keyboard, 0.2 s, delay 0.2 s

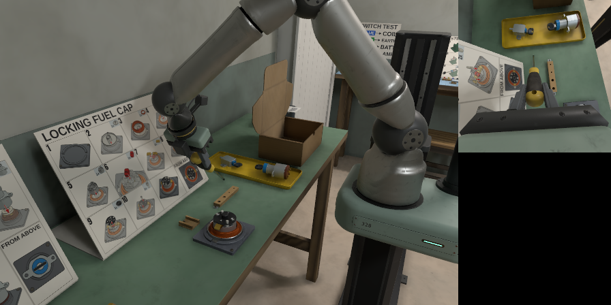R -75 410 870, 25 87 42, 86 0 -50, 31. Base. Camera 1327, 0 40 91, 100 -1 0

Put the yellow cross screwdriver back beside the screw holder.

> a7 f24 s12 k6 j3 x31
